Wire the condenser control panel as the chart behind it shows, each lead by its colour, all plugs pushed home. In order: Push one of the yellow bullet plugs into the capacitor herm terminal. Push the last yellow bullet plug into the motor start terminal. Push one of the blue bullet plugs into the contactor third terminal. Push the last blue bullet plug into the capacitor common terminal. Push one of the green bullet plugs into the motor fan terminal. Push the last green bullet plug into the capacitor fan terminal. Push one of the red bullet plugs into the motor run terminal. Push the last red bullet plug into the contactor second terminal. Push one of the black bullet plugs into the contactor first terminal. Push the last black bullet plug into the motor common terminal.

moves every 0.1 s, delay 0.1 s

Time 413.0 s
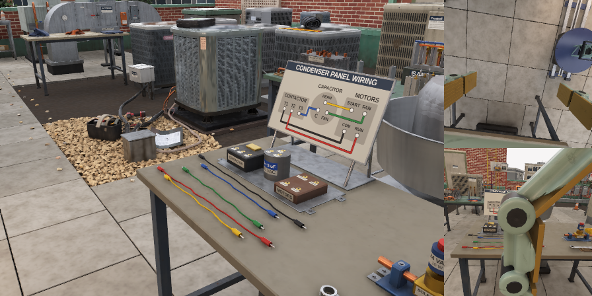C521 R380553385500600500444500583176e327376436

hold
B504500500
B515500500
B530500500
B543499500
B551499500
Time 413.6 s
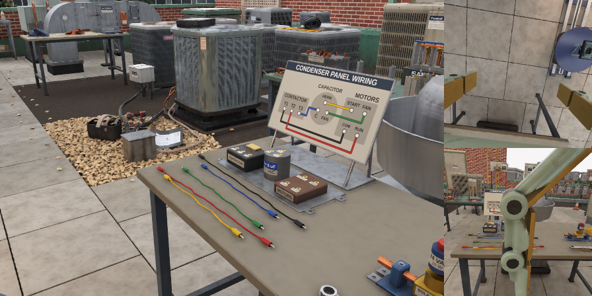C521 R387553390501600500444500583176e332376440

B553500500
B551500500
B544499500
B532499500
B518500500
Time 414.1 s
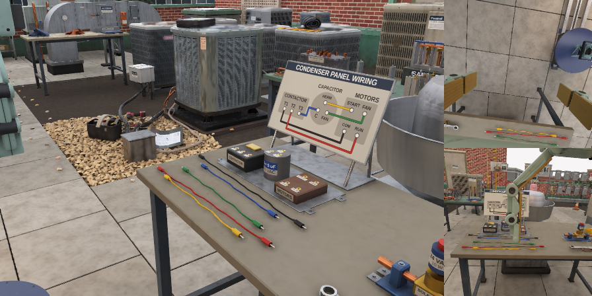C521 R410553404500600500444500583176e355376455

hold
hold
hold
hold
hold
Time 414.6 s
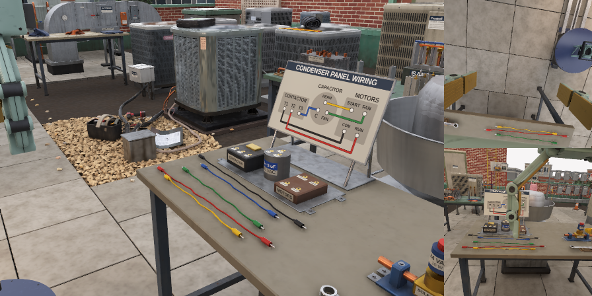C521 R411553406500600500444500583176e358376457

hold
R503501501498496503460
R506503503495491505460
R512506506493488507460
R516507508492487508460
R522510510492486508460
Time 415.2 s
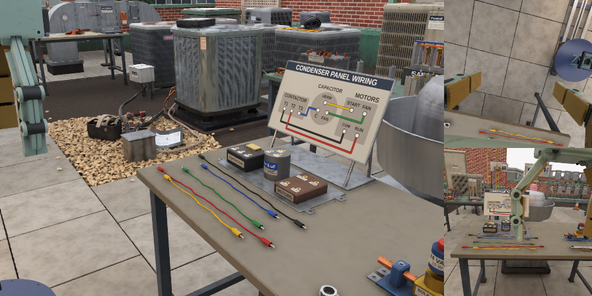C521 R414554407494600494435501576155e363377460

R525513513492485508460
R527515514492485507460
R530517515492485506460
R532518517492484505460
R534519518492484504460
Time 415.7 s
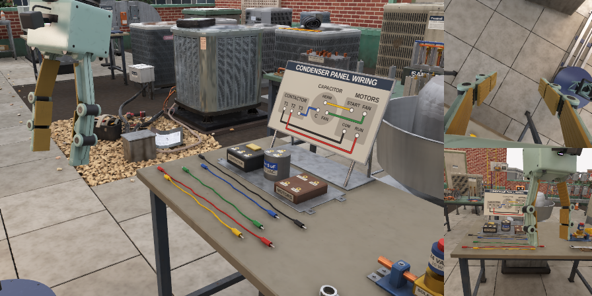C521 R428561414484596477417499555094e382384468

R536521520492484504460
R537522520492484504466
R538524521492484503500
R539524521492484501500
R541525522492484501500
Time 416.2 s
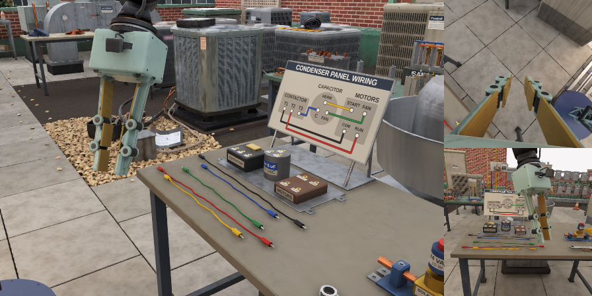C521 R447573424484590459404496528032e402397480

R541525522492484500500
R540526522493484500500
R539525522493484499500
R540526521494484498500
R539526521494484498500
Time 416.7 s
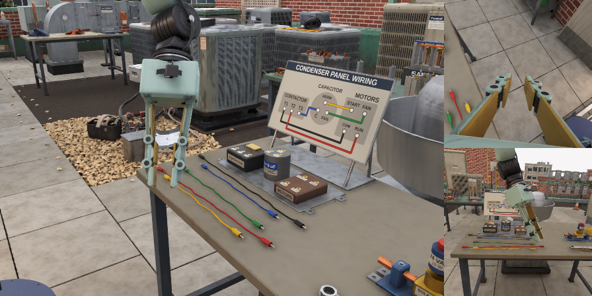C521 R470587436496583444400495500032e420412494

R538527521494484497500
R539528521494484496500
R538528520495483496500
R537528520496482496500
R534527518496482495500
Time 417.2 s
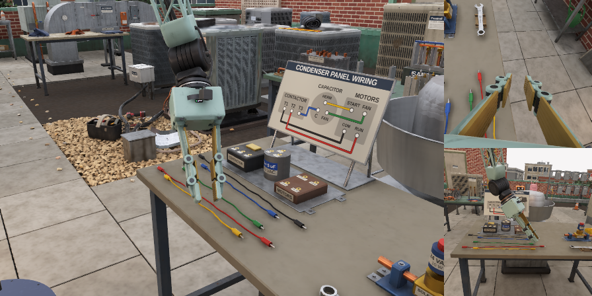C521 R491602447515576436404495472032e433429506

R529525515497482495500
R518519509499484495500
R508513504500487496500
R503506501501492497500
hold
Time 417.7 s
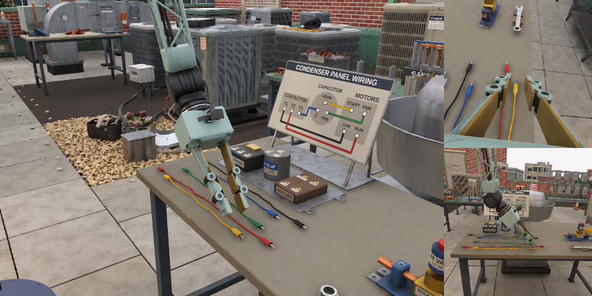C521 R504614455537571440416498446032e440440508

hold
hold
hold
hold
R499500499
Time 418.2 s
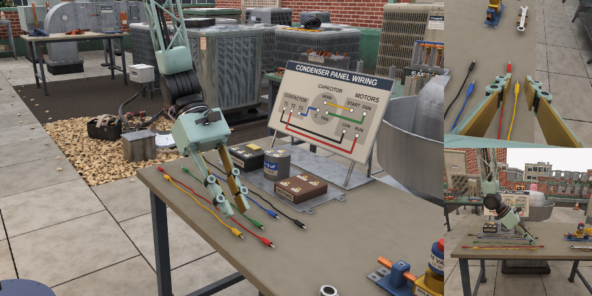C521 R504614454540571441417500444032e440440507

R499500498
R499500499
hold
hold
hold
R500513500500500500494
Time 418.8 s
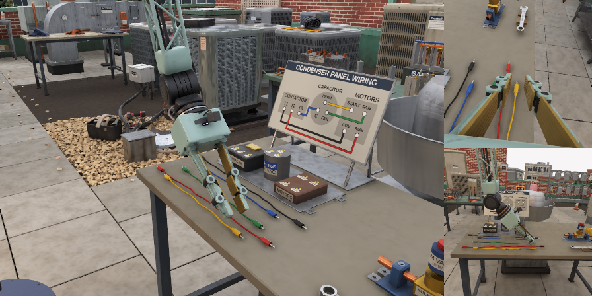C521 R504614454540571441417500444032e440440507

R499525500
R500527500
R500519501500500500500
R500511501
R500507500
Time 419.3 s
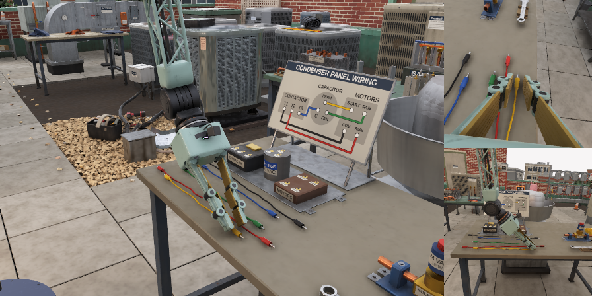C521 R504624454539571441417500445026e444449507

hold
hold
hold
R500501500500500500490
R500501500500500500490
R500501500500500500490
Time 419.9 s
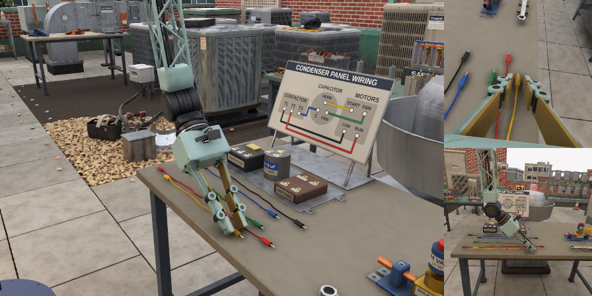C521 R504625454539571441417500444025e444451506

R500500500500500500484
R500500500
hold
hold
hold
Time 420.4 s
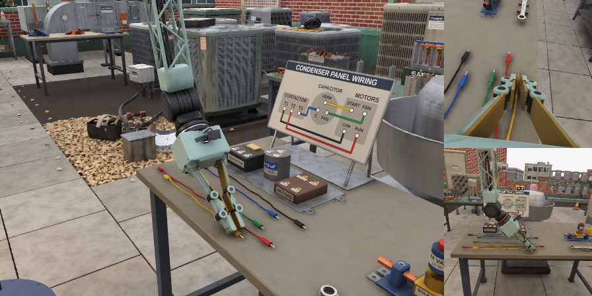C521 R504626454539571441417500444010e444451506

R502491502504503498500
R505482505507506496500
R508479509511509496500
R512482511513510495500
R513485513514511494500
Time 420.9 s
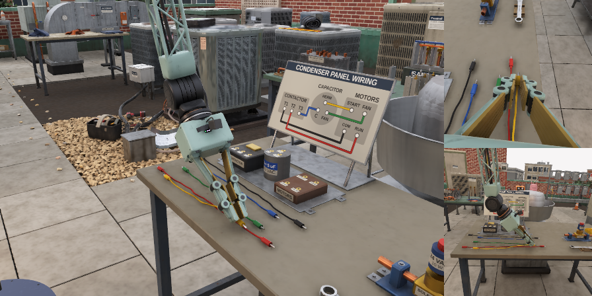C521 R506619457538575446412511454011e441444506

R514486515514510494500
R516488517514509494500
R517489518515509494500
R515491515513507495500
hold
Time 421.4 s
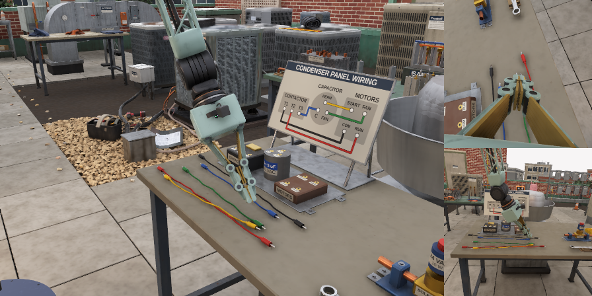C521 R515612466537583458407530477000e436434506

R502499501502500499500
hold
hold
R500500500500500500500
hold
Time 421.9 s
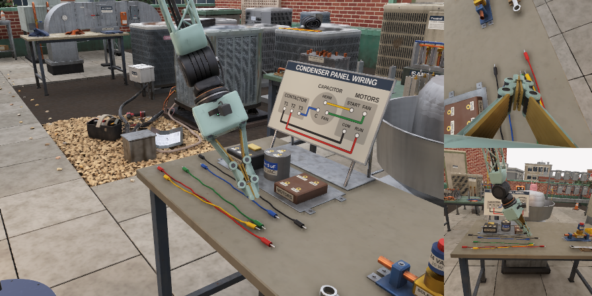C521 R516611467538584461408533480000e436433505

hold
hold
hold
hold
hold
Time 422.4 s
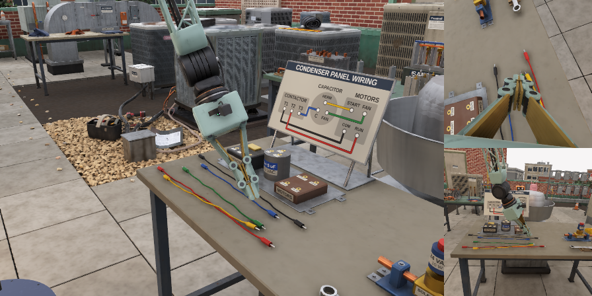C521 R516611467538584460408532480000e436433505

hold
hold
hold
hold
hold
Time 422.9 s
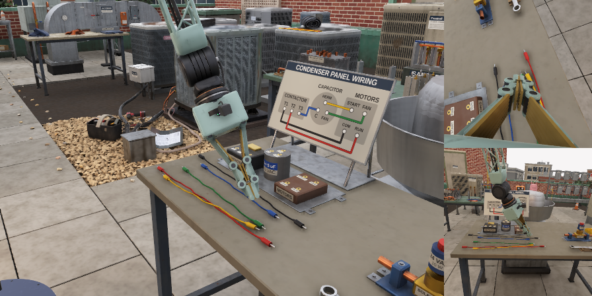C521 R516611467538584460408532480000e436433505

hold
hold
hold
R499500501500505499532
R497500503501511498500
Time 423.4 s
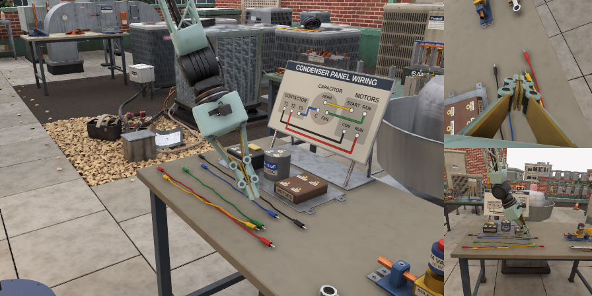C521 R516611466538584460407533481000e436433505

R495500505501515497500
R493499506501517497500
R491500509502518498500
R489500512502519498500
R486499514501519498500
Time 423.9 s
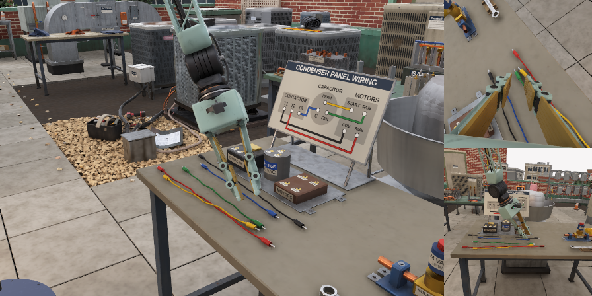C521 R512611470529583453408538510032e437434512

R485499516501518499500
R483499517502518499500
R482500517502519499500
R481499519503518500500
R480499520503518501500
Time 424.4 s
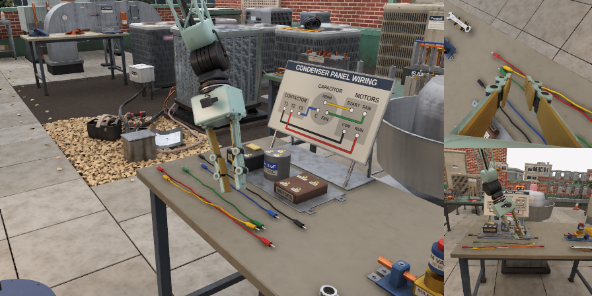C521 R503611479515584448419540542032e437434521

R478499521503519501500
R478499522503519501500
R479499521504518502500
R479499521505518502500
R478500521505518502500
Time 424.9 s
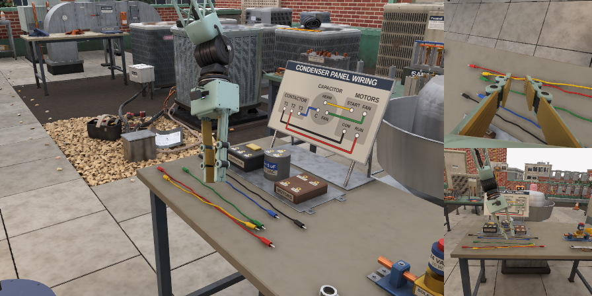C521 R491610491498587451438537569032e436433528

R478500521505518503500
R479500520505519503500
R480500519505519503500
R480500518506518503500
R481501517506518504500
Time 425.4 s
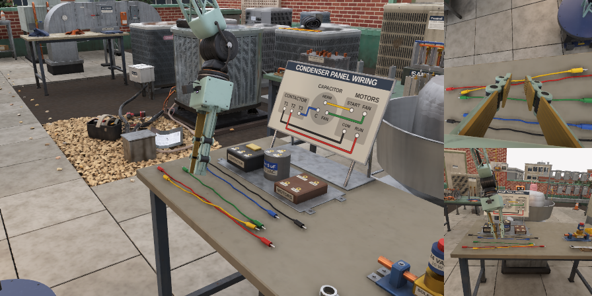C521 R480610503481590462464529589032e436432530

R482501516506518504500
R483501516506518504500
R483500515507518504500
R485501514507518505500
R486502512507517505500
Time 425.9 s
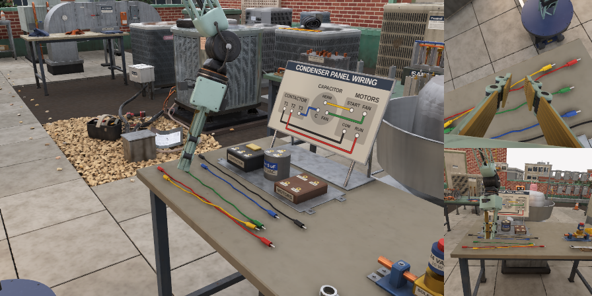C521 R470610512466592480494519598032e436432527

R486502511507517505500
R486501510507518505500
R489502510507518505500
R490502508507518505500
R490502506508517505500
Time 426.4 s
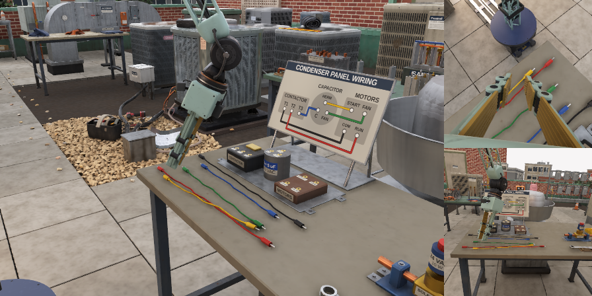C521 R463611519456590502525510596032e437435519

R491502505508517505500
R492503505508517506500
R493504504507517506500
R494504503507517505500
R495503501508517505500
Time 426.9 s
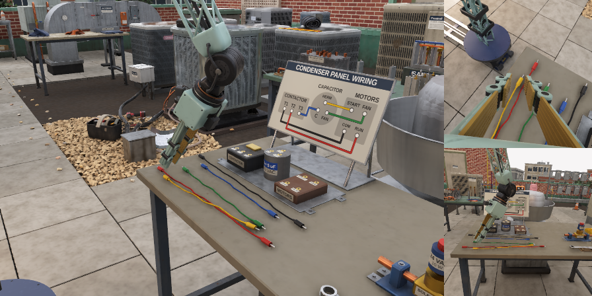C521 R459612523452583527553503584032e439439507

R496503501508517506500
R497505499508517506500
R497504499508517506500
R498504498506515505500
R499503498505511503500
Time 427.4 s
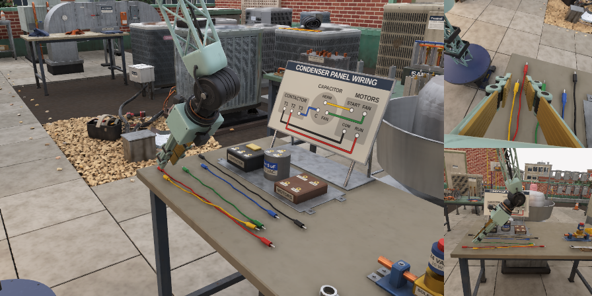C521 R457614524456574552577500564032e440446492

R500501499503506501500
hold
hold
R499501500
hold
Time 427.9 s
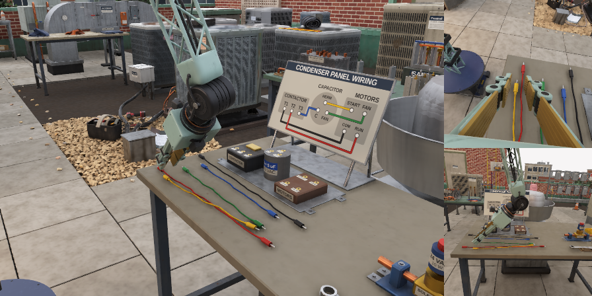C521 R457614523459571557581500558032e440449487

hold
R500500501
hold
hold
hold
R500511499500500500485
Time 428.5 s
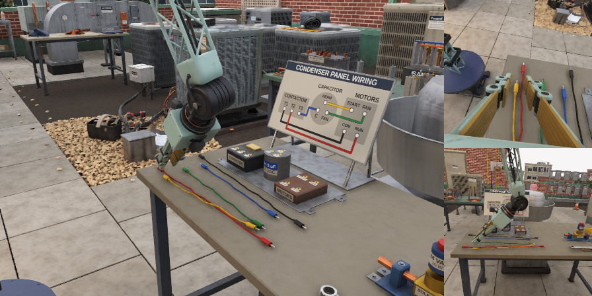C521 R457614524459571557581500558032e440449487

R499522499
R499523500
R499516500500501500500
R500510500
R500508499
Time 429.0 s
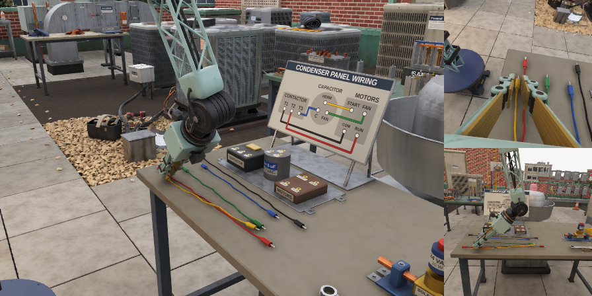C521 R457623523459571558581500558017e443456486

R499504499
R497502498
R496502498
R497504498
hold
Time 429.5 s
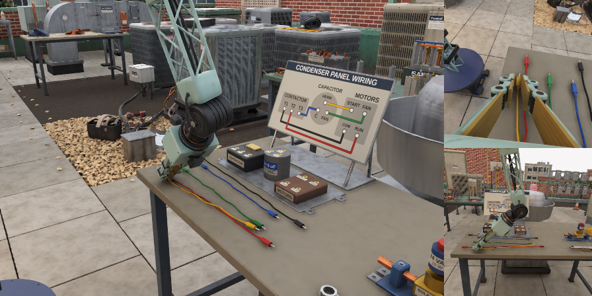C521 R456625523460571558582500558017e443457485

R499503499499499501482
hold
R499503500499500500500
hold
hold
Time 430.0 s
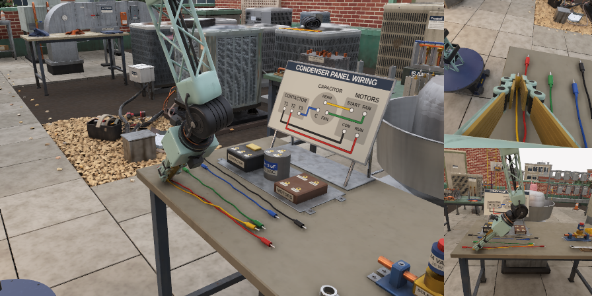C521 R456625522459571558581499558010e443457485

hold
hold
R502495501496496498500
R505487502493493495500
R508482503490489492500
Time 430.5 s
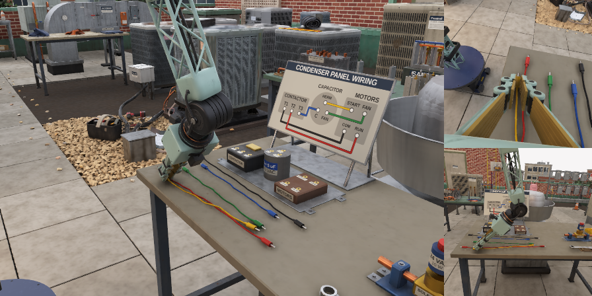C521 R457624522460573555580499560010e443456486

R511483503489487491500
R514485504489487490500
R515486504489487490500
R516486504490487489500
R518487504490486489500
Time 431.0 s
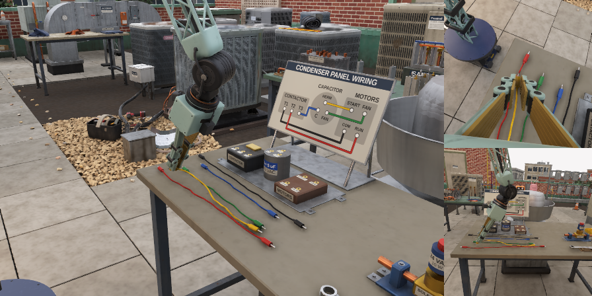C521 R463615524464588531564499577010e438438502

R520488504490487488500
R521488504491487488500
R522488504492487488500
R525488504492487487500
R526488504492487487500
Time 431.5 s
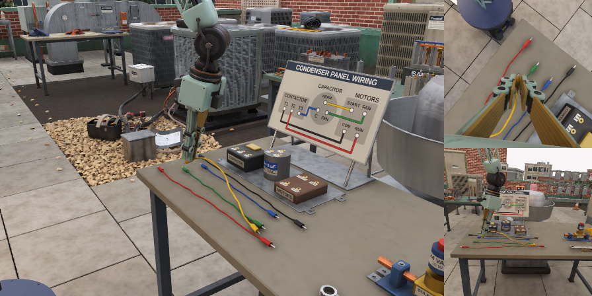C521 R475609526480597510543500590010e432426517

R527488504493487486500
R529488503494487486500
R532488503495487486500
R533489503496487486500
R534490503496487485500
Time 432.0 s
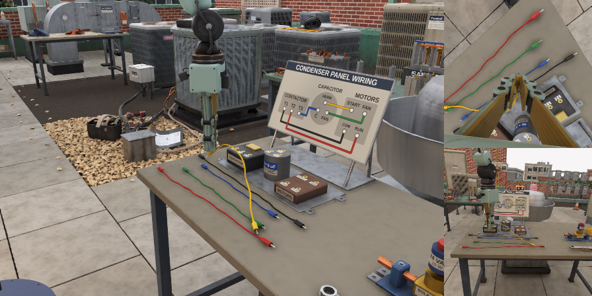C521 R491602528503600497519503598010e427418527

R535490503497487484500
R537490503498487485500
R538491502499487485500
R538492501500487485500
R538493501501487485500
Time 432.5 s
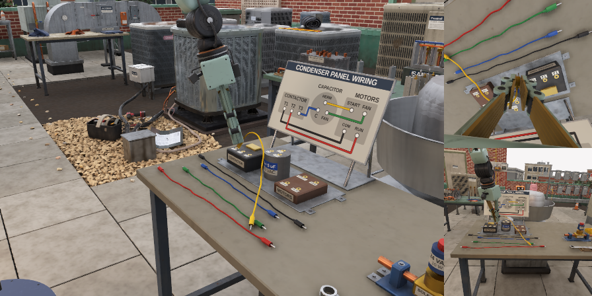C521 R511597530530595497495505600010e425415529

R538494500502486485500
R538496499504486486500
R536496499505486486500
R532499499506485487500
R530501498507485487500
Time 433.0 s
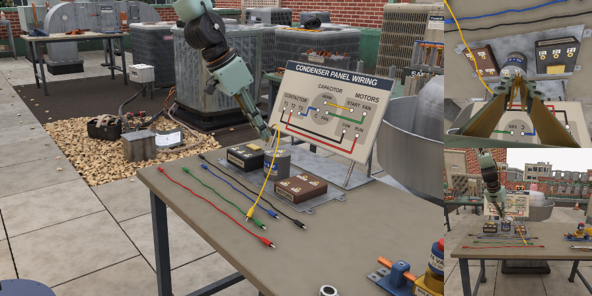C521 R530594531551585511471505596010e428419522

R524504497508485488500
R518507497509485489500
R511507497508487492500
R505507496507490494500
R502505497504494497500
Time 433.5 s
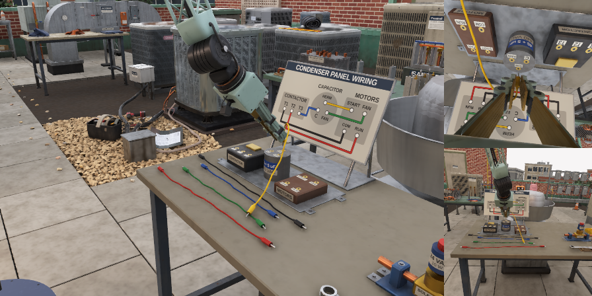C521 R540597530558573535448501585010e434430508

hold
hold
hold
hold
hold
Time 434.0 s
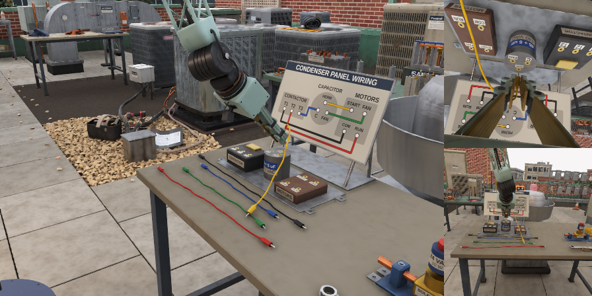C521 R540598530559571539445500583010e436433504

hold
hold
hold
hold
hold
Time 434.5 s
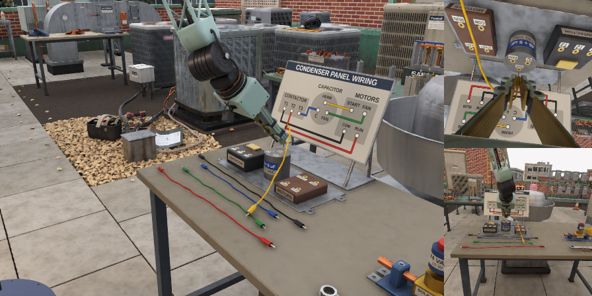C521 R540598530559571539445500584010e436433504

R499504500
R499507500
R500507500501500499500
R500505500
R500505499
R500506499
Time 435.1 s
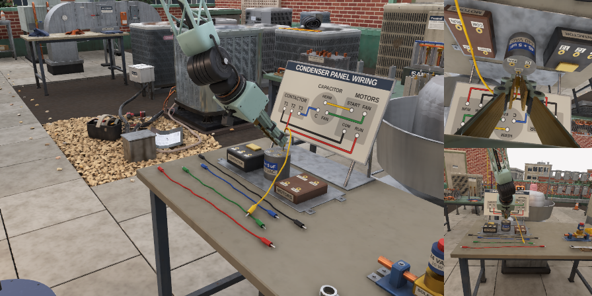C521 R540600530559571539445500583010e437435503

R500504500
hold
hold
R500505500
R500508500
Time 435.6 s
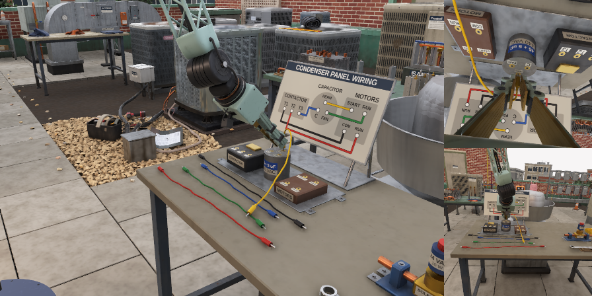C521 R540601530559570539445500583010e437436503

R500506500
R500501500
R500500500
R500500500499500501500
hold
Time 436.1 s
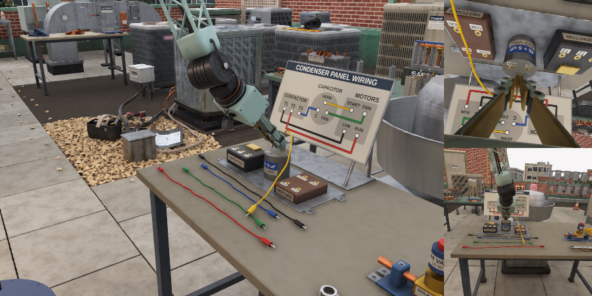C521 R540602530558571539445499583010e438437503

hold
R500500500500500501510
R500500500500499501509
hold
hold
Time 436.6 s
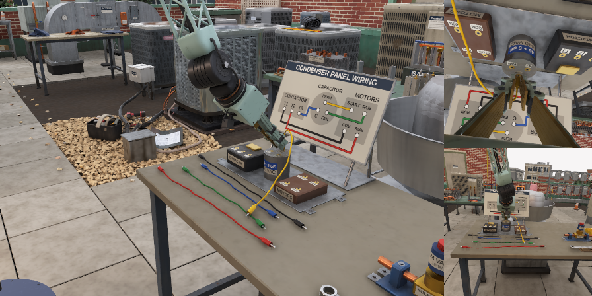C521 R540602530559571539445500583010e438437503

hold
hold
hold
hold
R501500501
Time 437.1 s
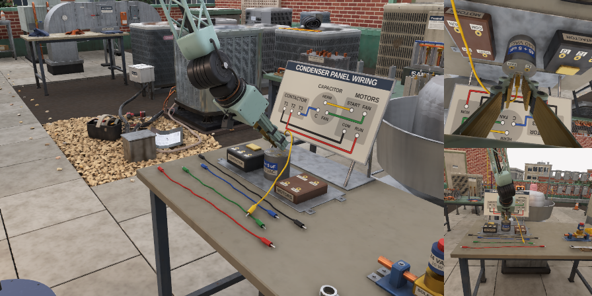C521 R540602530559571539445500583020e438437503

R504499503
R504499503500500500480
hold
hold
hold
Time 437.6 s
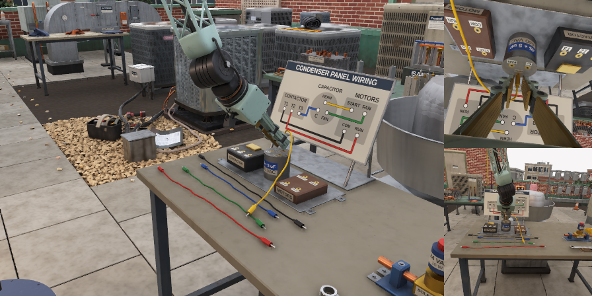C521 R541602531559571539445500583014e438437504

hold
hold
hold
hold
R500505500
R500510500
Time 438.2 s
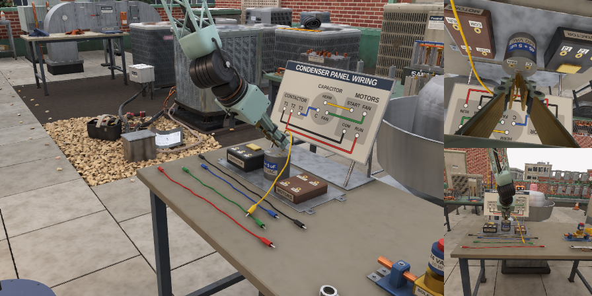C521 R541602531559571539445500583010e438437504

R500514500
R500515500
hold
R499510501
hold
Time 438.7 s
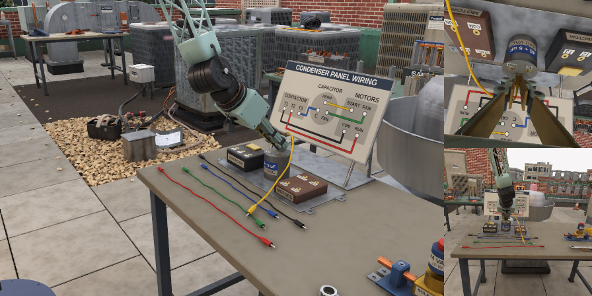C521 R542604530560569540445500583010e439440503

hold
hold
R499503501
R499499501
R499498501
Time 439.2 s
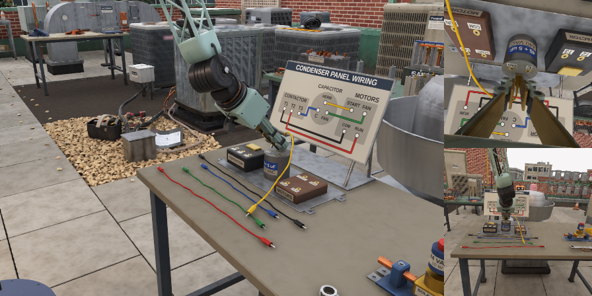C521 R542604530559570539445500583010e439439503

hold
hold
R500498501501500500510
R500498501500500500509
R500498500500500500500
